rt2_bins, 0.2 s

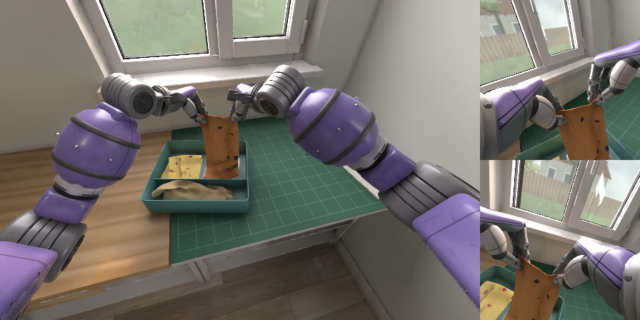R 640 37 225, 24 37 -90, 95 10 30, 0, tips 15 39 125, 22 51 126, 3 52 127, -13 47 122. L 634 126 220, 26 -39 -88, -95 4 -30, 0, tips 15 -39 125, 22 -52 126, 2 -47 125, -12 -47 122. Base. Head 2 45. Camera 169 3 513, 71 3 -71, 4 -100 0

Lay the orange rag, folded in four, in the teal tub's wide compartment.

0 133 128 121 127 128 127 255 128 128 128 128 128 128 128 128 128 128 128 128 133 128 122 128 128 128 254 128 128 128 128 128 128 128 128 128 128 128 128 128 128 128 128 128
